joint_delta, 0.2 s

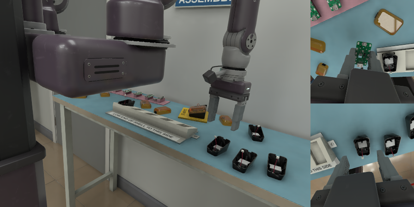R joints 20 27 35 114 1 4 -13, 323 -286 97, -1 1 -100, -15 -99 0, 64. L joints -1 31 35 91 -16 23 -6, 436 206 109, 0 11 -99, -38 -92 -10, 31. Torso joints 780. Base. Camera -234 -454 302, 76 57 -30, 62 -78 8

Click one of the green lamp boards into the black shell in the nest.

R500500500500502500498500 L462465519543596464584494 B500500500
